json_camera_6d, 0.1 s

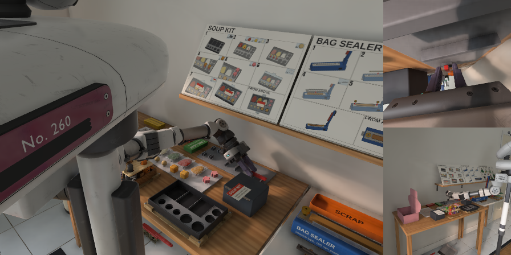R 246 179 1085, 59 79 -18, 65 -32 69, 26. Base. Camera 660, 3 -90 -44
{"arm": {"position": [0.246, 0.179, 1.085], "rotation": [-0.488, 0.523, 0.699, 0.647, -0.322, 0.692], "gripper": 0.026}, "base": [0.000, 0.000, 0.000]}

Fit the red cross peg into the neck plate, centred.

{"arm": {"position": [0.246, 0.179, 1.086], "rotation": [-0.488, 0.522, 0.699, 0.646, -0.322, 0.692], "gripper": 0.026}, "base": [0.000, 0.000, 0.000]}
